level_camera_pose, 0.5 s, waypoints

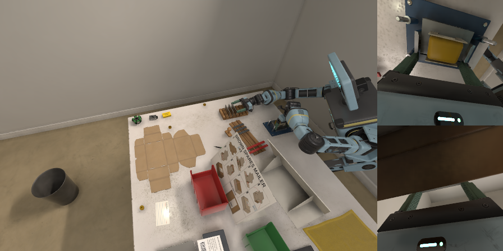R 356 1041 1096, -95 17 -26, 26 -1 -97, 96. L 676 1057 889, 1 100 0, 97 -1 25, 100. Base. Camera 1107, -2 75 66, 100 3 0
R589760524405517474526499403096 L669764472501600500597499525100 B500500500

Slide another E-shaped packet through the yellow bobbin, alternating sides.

R590748524405518474526498403082 L669758472501600500597499525100
